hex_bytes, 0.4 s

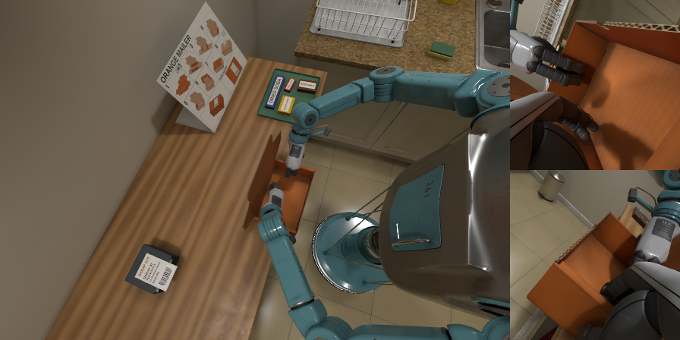R 88 829 340, 0 100 0, -37 -1 -93, 3, tips 16 38 123, 21 56 124, 4 57 123. L -10 841 219, -34 93 16, -37 2 -93, 77, tips 15 -1 125, 21 -93 126, 4 -93 125. Base. Camera 1762, -6 92 38, 100 7 0

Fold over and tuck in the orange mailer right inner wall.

4E98227F080581A78DFF580080080080080080080080080052A8399337E47A17AE2AE80287F7E68007BA7F38007C2800800800800
